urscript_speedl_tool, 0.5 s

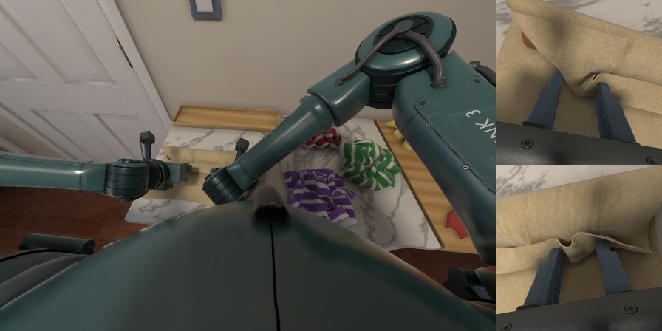R -28 427 272, 7 77 63, 100 -1 -10, 35. L -208 426 294, 8 77 64, 100 -2 -9, 35. Base. Head 6 54. Camera 1289, 0 81 58, 100 0 0

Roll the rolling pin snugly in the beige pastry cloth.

speedl(in_tool([0.017, -0.002, 0.015, 0.00, 0.00, 0.00]), a=5) # right
rq_move(175) # right
speedl(in_tool([0.017, 0.000, 0.013, 0.00, 0.00, 0.00]), a=5) # left
rq_move(174) # left
set_base([-0.018, 0.000, 0.000])
set_head([0.00, 0.00])
